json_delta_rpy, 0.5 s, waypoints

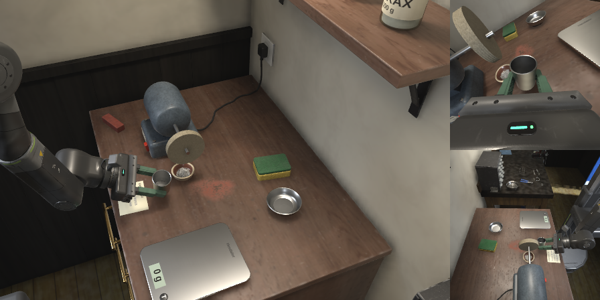R 296 -487 917, -14 -87 -46, -92 29 -27, 43. Camera -421 -386 1698, 68 -26 -68, -37 -93 0

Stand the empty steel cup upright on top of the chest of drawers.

{"arm": {"position": {"x": -49.5, "y": -20.7, "z": -26.1}, "rotation": {"roll": -0.8, "pitch": 16.2, "yaw": 3.4}, "grip": 0.31}}
